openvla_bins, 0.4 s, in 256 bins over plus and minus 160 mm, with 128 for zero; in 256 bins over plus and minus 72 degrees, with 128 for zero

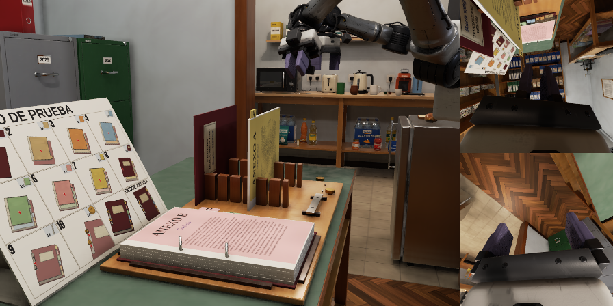R 342 -310 1580, 0 98 20, -76 13 -63, 94. L 162 -209 1090, -23 82 -53, 82 -12 -55, 18. Base. Camera 340, 0 -98 -20

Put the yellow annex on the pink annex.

128 128 128 128 128 128 255 117 143 204 149 109 134 49 128 128 128
